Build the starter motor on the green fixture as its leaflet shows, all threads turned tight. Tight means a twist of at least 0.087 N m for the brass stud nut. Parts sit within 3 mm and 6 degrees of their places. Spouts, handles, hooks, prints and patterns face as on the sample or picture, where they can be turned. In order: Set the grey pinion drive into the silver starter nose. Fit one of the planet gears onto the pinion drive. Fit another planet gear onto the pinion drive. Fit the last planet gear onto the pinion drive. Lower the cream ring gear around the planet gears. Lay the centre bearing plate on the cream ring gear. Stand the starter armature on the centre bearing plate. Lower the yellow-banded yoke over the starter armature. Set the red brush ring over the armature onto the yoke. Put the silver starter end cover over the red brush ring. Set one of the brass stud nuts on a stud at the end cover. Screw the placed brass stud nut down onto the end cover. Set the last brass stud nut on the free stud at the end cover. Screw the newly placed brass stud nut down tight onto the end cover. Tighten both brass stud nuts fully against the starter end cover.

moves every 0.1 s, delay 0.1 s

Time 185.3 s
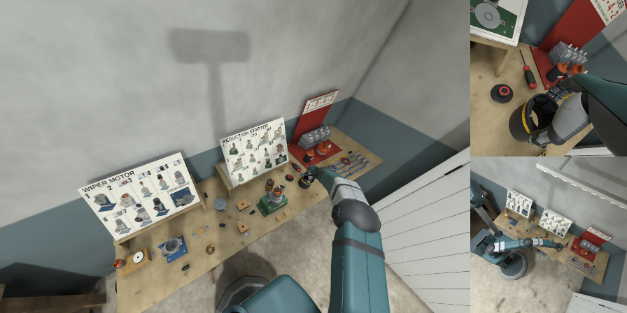C550 R619708381500600500537500593069t516507625i524590625m506591625e585606284 E562550

hold
R500490500
R499480499
R498466499500499499500
R496457497499498499500
R492450495499498499500
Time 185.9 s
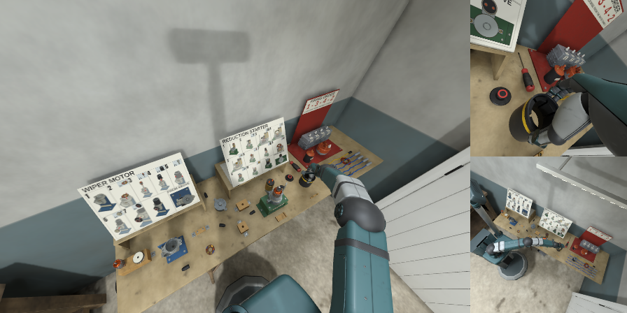C550 R618699380501600500536500593069t516507625i524590625m506591625e584597283 E562550

R487448491499498500500
R482447487500498500500
R478448485500497500500
R477448484
R477449484499497500500
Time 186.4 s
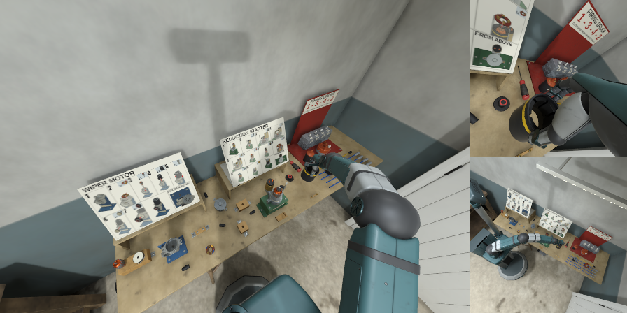C550 R610674375501600499532500595069t516507625i524590625m506591625e578573274 E562550

R479453485
R481458487500498500500
R485467490500498500500
R490477493
R495487497
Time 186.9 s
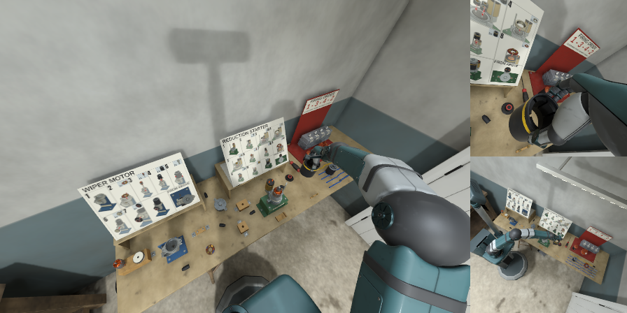C550 R601654368501600499528500596069t516507625i524590625m506591625e572559265 E562550

hold
hold
B499500500
B491500500
B477500500
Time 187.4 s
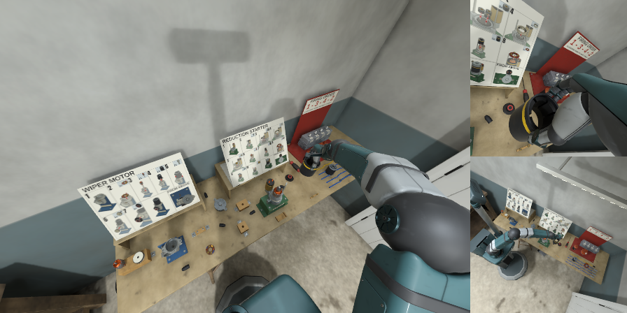C550 R600653368501600499528501596069t516507625i524590625m506591625e571559264 E562550

B461500500
B450500501
B443500501
B441500501
B446500501
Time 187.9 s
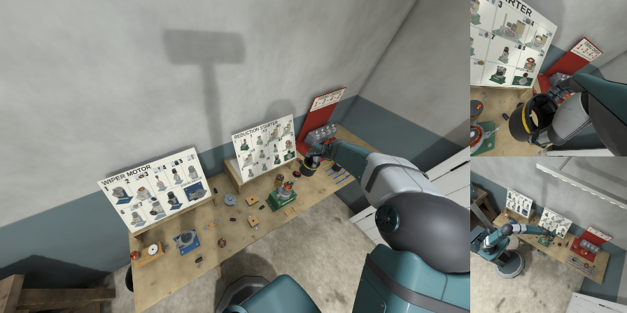C550 R600653368501600499528501596069t516507625i524590625m506591625e569559263 E562550

B457500501
B471500500
B487500500
hold
hold
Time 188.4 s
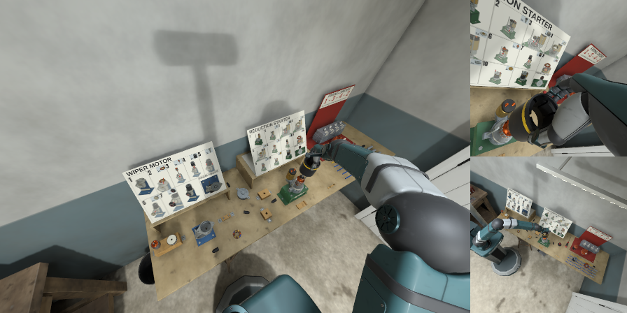C550 R601652368501600499528501596069t516507625i524590625m506591625e573559265 E562550

Ri498484500
hold
hold
hold
hold
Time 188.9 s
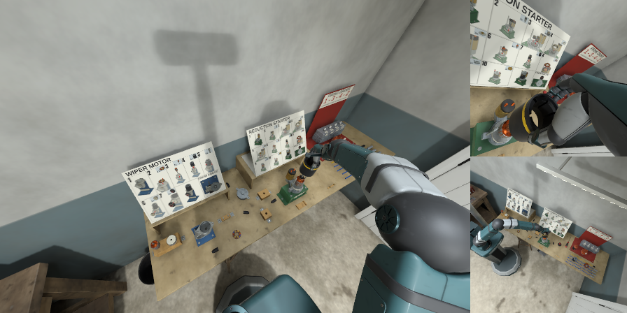C550 R600653368501600499528501596069t516507625i524591625m506591625e572559265 E562550

R499503500
R499509501
R499516502
R500519503
R499519502
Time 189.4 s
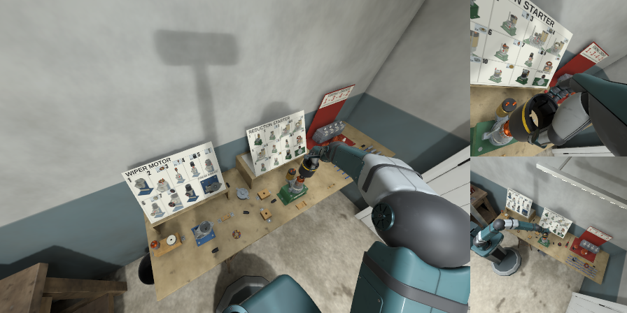C550 R600658369501600499528501596069t516507625i524591625m506591625e573562268 E562550

R499513501
R499506500
R500500499500500500500
hold
Rt500529496i498483500
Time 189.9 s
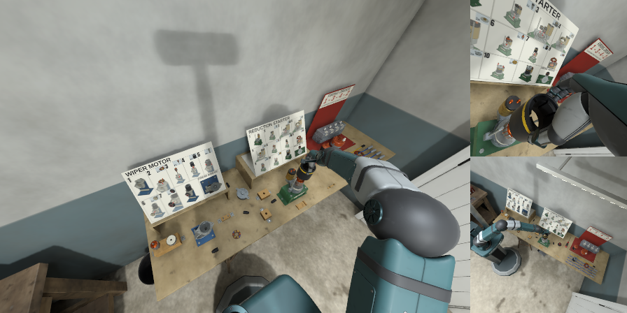C550 R600664370501600499528501596069t516507625i524591625m506591625e573565269 E562550

hold
hold
hold
R500496499
hold
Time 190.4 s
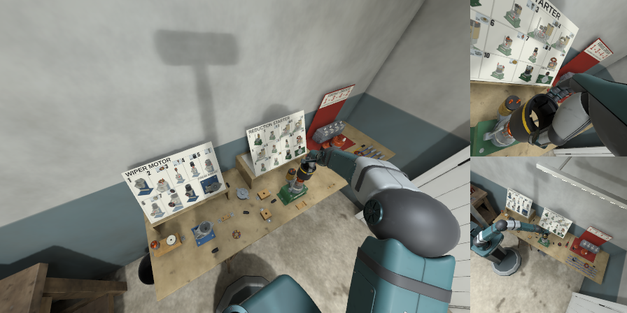C550 R600664370501600499528501596069t515507625i523590626m506591625e573564269 E562550

hold
hold
R498501498
R497506497
R497513497
R499517499501500500500
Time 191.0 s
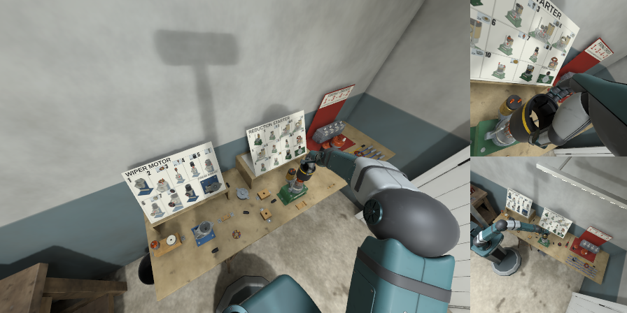C550 R599666369501600499528501596069t515506625i523590626m506591625e573565270 E562550

R500519499
R500518499
R500518499
R500518499
R500515500
